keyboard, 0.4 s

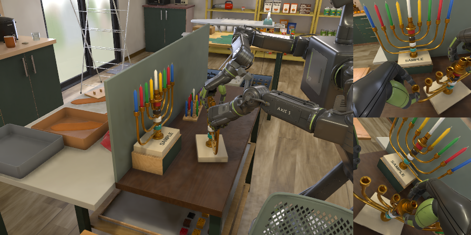R 149 504 1123, 0 100 1, -100 0 2, 36, tips 15 21 125, 24 72 125, 6 72 125, -10 40 66, -22 39 60. L 150 509 959, 7 87 50, 99 0 -13, 7, tips 15 -30 125, 16 -59 125, 7 -45 63, -10 -43 56, -22 -42 51. Base. Camera 1542, 0 45 89, 100 0 0

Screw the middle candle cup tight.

R> f5 s1 q1 x16 thumb 0 9 0 index 0 -7 0 middle 0 -9 0 L> x7
